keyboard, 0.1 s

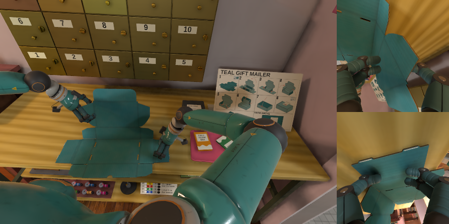R -21 645 471, -44 90 -2, -14 -9 -99, 46, tips 0 -31 129, 12 32 130, -12 31 131. L -316 508 564, 45 83 32, -36 -15 92, 47, tips 0 32 129, 12 -31 130, -12 -31 131. Base. Camera 651, 3 66 75, 100 -4 0

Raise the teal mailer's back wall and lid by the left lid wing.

R> z3 L> a2 r2 s17 i1 e5 j3 x1
